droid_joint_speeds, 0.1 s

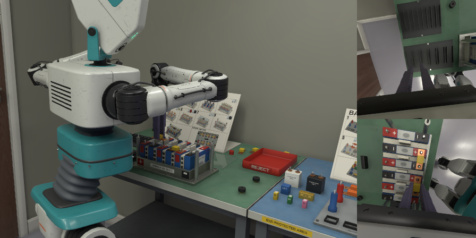R joints 95 4 -86 99 -85 94 -11, 349 58 973, 0 0 -100, -96 -29 0, 21. L joints 123 95 -101 122 -80 110 47, 300 431 1027, 0 0 -100, 30 -95 0, 22. Torso joints 360. Base. Camera -478 -1123 1399, 60 76 -24, 79 -61 3

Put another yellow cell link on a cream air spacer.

[0.00, -0.02, 0.00, 0.00, 0.00, 0.00, 0.02, 1.00, 0.00, 0.00, 0.00, 0.00, 0.00, 0.00, 0.00, 0.83, 0.000, 0.000, 0.000, 0.00]
